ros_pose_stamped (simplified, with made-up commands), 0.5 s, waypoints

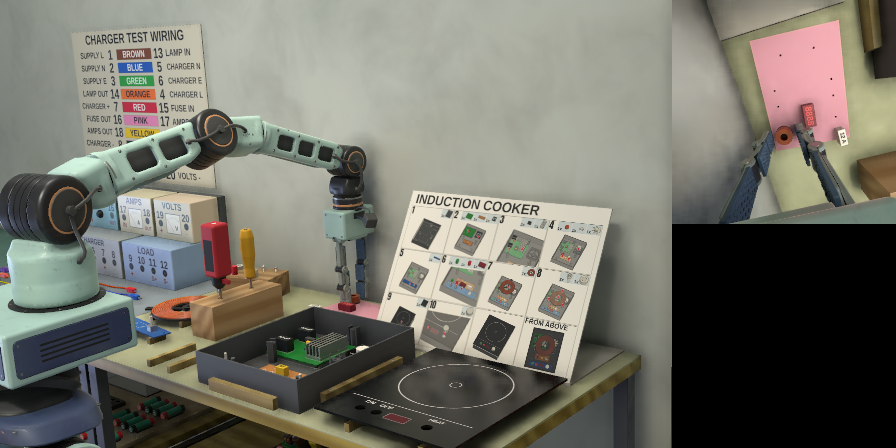R 724 4 39, 0 0 -100, -100 1 0, 39. Base. Camera -723 -1324 613, 71 67 -21, 67 -74 -7
pose: {position: {x: 0.7244, y: 0.0045, z: 0.0388}, orientation: {x: -0.705, y: 0.709, z: 0.000, w: 0.000}}
gripper: {position: 0.0393}
base: {forward: 0.0000, left: 0.0000, turn_left: 0.000}

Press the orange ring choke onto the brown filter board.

pose: {position: {x: 0.7244, y: 0.0051, z: 0.0359}, orientation: {x: -0.704, y: 0.710, z: -0.001, w: 0.001}}
gripper: {position: 0.0163}
